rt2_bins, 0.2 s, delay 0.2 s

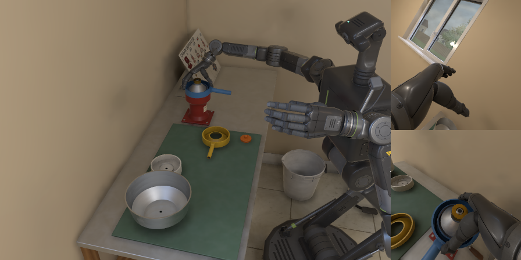R 497 -570 181, 4 47 -88, 100 -8 0, 96, tips 16 -24 117, 22 117 118, 3 116 120, -13 115 117, -28 106 101. L 415 307 602, 66 -75 -10, -72 -59 -36, 96, tips 15 12 123, 21 -106 124, 4 -106 125, -13 -107 122, -28 -104 102. Base. Camera 718 999 1064, -10 -80 -59, -99 15 -3

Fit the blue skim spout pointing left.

0 129 128 128 129 129 104 0 127 127 127 128 128 128 128 128 128 128 128 128 128 129 128 128 128 128 128 128 128 0 128 128 128 128 128 128 128 128 128 128 128 128 128 128 128 128 128 128
